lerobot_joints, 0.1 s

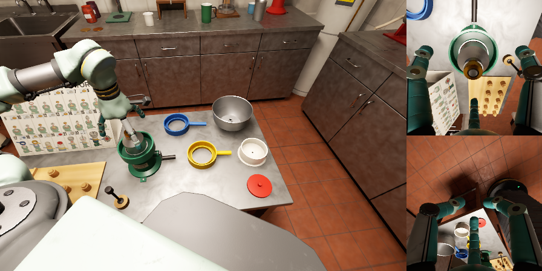R joints 112 59 -104 90 -118 116 18, 501 -401 1070, 0 0 -100, -89 45 0, 37, tips 0 -27 147, 23 13 146, -23 13 146. L joints 71 83 -67 125 -128 117 -116, 342 418 980, 0 0 -100, -47 -88 0, 142, tips 0 82 147, 71 -41 147, -71 -41 147. Torso joints 382. Base. Head 24 50. Camera 95 31 1412, 59 26 -77, 40 -92 0
{"right_j1.pos": 111.9, "right_j2.pos": 58.8, "right_j3.pos": -104.1, "right_j4.pos": 89.7, "right_j5.pos": -117.5, "right_j6.pos": 115.9, "right_j7.pos": 18.0, "right_grip.pos": 26, "right_thumb_x.pos": 0.0, "right_thumb_y.pos": -26.7, "right_thumb_z.pos": 146.8, "right_index_x.pos": 22.8, "right_index_y.pos": 13.3, "right_index_z.pos": 146.3, "right_middle_x.pos": -23.1, "right_middle_y.pos": 13.2, "right_middle_z.pos": 146.2, "left_j1.pos": 71.4, "left_j2.pos": 83.2, "left_j3.pos": -67.2, "left_j4.pos": 124.7, "left_j5.pos": -128.5, "left_j6.pos": 116.6, "left_j7.pos": -116.0, "left_grip.pos": 100, "left_thumb_x.pos": 0.0, "left_thumb_y.pos": 81.7, "left_thumb_z.pos": 146.5, "left_index_x.pos": 70.7, "left_index_y.pos": -40.9, "left_index_z.pos": 146.9, "left_middle_x.pos": -70.9, "left_middle_y.pos": -41.2, "left_middle_z.pos": 146.7, "t1.pos": 381.7, "forward.pos": 0.0, "left.pos": 0.0, "turn_left.pos": 0.0, "pan.pos": 23.7, "tilt.pos": 50.1}

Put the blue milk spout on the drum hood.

{"right_j1.pos": 111.9, "right_j2.pos": 58.8, "right_j3.pos": -104.1, "right_j4.pos": 89.6, "right_j5.pos": -117.5, "right_j6.pos": 115.9, "right_j7.pos": 18.0, "right_grip.pos": 26, "right_thumb_x.pos": 0.0, "right_thumb_y.pos": -27.5, "right_thumb_z.pos": 146.7, "right_index_x.pos": 23.1, "right_index_y.pos": 13.6, "right_index_z.pos": 146.4, "right_middle_x.pos": -23.3, "right_middle_y.pos": 13.1, "right_middle_z.pos": 146.1, "left_j1.pos": 74.5, "left_j2.pos": 81.2, "left_j3.pos": -66.2, "left_j4.pos": 122.4, "left_j5.pos": -129.7, "left_j6.pos": 122.1, "left_j7.pos": -118.3, "left_grip.pos": 100, "left_thumb_x.pos": 0.0, "left_thumb_y.pos": 81.9, "left_thumb_z.pos": 146.4, "left_index_x.pos": 70.7, "left_index_y.pos": -40.8, "left_index_z.pos": 147.0, "left_middle_x.pos": -70.8, "left_middle_y.pos": -41.2, "left_middle_z.pos": 146.8, "t1.pos": 381.7, "forward.pos": -0.1, "left.pos": 0.0, "turn_left.pos": 0.0, "pan.pos": 23.6, "tilt.pos": 50.1}
